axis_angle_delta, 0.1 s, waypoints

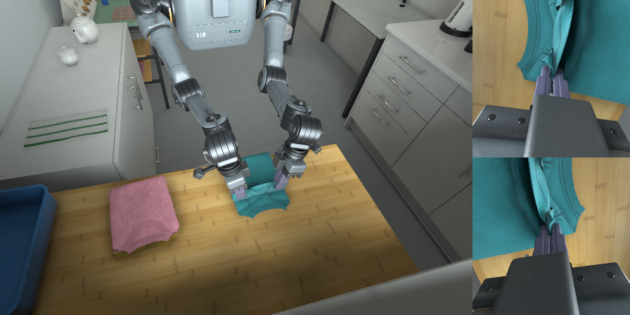R 682 -85 935, 12 24 -96, 99 0 12, 5. L 682 39 935, 12 -24 -96, -99 1 -12, 6. Base. Camera 1063 -230 1600, -60 20 -77, 28 96 3

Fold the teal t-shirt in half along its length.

right position: 0.7 0.0 -0.4; rotation: 0.16 0.99 -0.02 0.9; gripper: 0.0
left position: 0.8 0.1 -0.4; rotation: -0.10 -0.99 0.03 1.3; gripper: 0.6
